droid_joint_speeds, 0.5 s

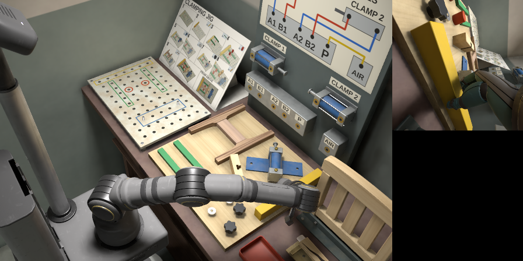R joints 51 56 25 60 28 71 -147, 561 -219 49, 51 0 -86, 0 100 0, 24, tips 11 23 107, 19 60 108, 2 60 109. Torso joints 441. Base. Camera -103 -643 1078, 40 57 -71, 82 -58 0

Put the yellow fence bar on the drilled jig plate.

[0.00, -0.07, 0.01, -0.03, 0.00, 0.07, 0.07, 0.89, 0.000, 0.000, 0.000, 0.000, 0.000, 0.000, 0.000, 0.000, 0.000, 0.001, 0.000, 0.000, 0.000]
